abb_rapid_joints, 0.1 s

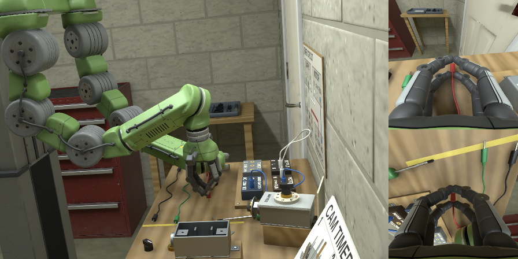R joints -4 -12 55 71 126 148 -44, 487 -147 71, 2 10 -99, -98 18 -1, 0, tips 18 -5 146, 18 5 147, -18 7 147, -18 -9 147. L joints -33 8 30 40 -12 -138 -108, 496 184 31, 15 93 -34, 99 -16 0, 0, tips 18 6 147, 18 -6 147, -18 -10 147, -18 9 147. Torso joints 763. Base. Camera 649 -1298 544, -15 96 -25, 99 12 -10
T_ROB_R: MoveAbsJ [-3.6,-11.9,55.3,71.3,125.9,148.1,-43.9], vmax, fine, tool0;
T_ROB_R: g_MoveTo 0.0;
T_ROB_R: Set_thumb [18.4,-5.1,146.4];
T_ROB_R: Set_index [18.4,5.2,146.8];
T_ROB_R: Set_middle [-18.4,7.4,146.8];
T_ROB_R: Set_ring [-18.4,-8.8,146.8];
T_ROB_L: MoveAbsJ [-33.1,8.3,30.0,40.5,-12.1,-137.9,-107.9], vmax, fine, tool0;
T_ROB_L: g_MoveTo 0.0;
T_ROB_L: Set_thumb [18.4,6.1,147.1];
T_ROB_L: Set_index [18.4,-6.5,147.3];
T_ROB_L: Set_middle [-18.4,-10.2,147.2];
T_ROB_L: Set_ring [-18.4,8.5,147.2];
Set_torso [762.8];
Set_base [0.0,0.0,0.0];

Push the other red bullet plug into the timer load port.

T_ROB_R: MoveAbsJ [-3.6,-12.2,55.5,71.5,125.8,148.2,-44.0], vmax, fine, tool0;
T_ROB_R: Set_thumb [18.4,8.7,139.4];
T_ROB_R: Set_index [18.4,-15.7,135.7];
T_ROB_R: Set_middle [-18.4,-14.2,135.9];
T_ROB_R: Set_ring [-18.4,12.3,135.8];
T_ROB_L: MoveAbsJ [-32.4,3.4,35.7,46.3,-9.3,-140.0,-111.5], vmax, fine, tool0;
T_ROB_L: Set_thumb [18.4,-5.9,141.1];
T_ROB_L: Set_index [18.4,11.5,138.3];
T_ROB_L: Set_middle [-18.4,7.8,139.2];
T_ROB_L: Set_ring [-18.4,-8.5,139.2];
Set_base [0.1,0.0,0.0];
